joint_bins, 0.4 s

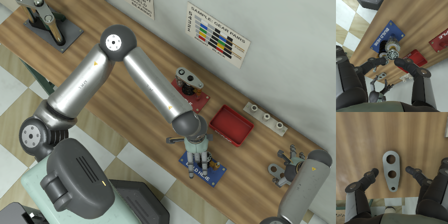R joints 94 31 -115 52 -71 31 101, 655 -306 39, -5 24 -97, 98 21 0, 63, tips 0 -41 145, 23 102 129, 0 40 147, -23 102 129. L joints 118 8 -105 110 -67 16 63, 444 -48 177, 9 -8 -99, 65 76 0, 17, tips 0 14 134, 23 -102 129, 0 -21 136, -23 -96 135. Torso joints 705. Base. Camera 154 -229 1448, 22 26 -94, 76 -65 0

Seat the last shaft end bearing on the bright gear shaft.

128 128 128 128 128 128 128 128 128 128 128 128 128 128 128 128 128 128 128 128 128 128 128 128 128 128 128 2 128 128 130 128 128 128 128 134 130 128 128 128 128 128 128 128
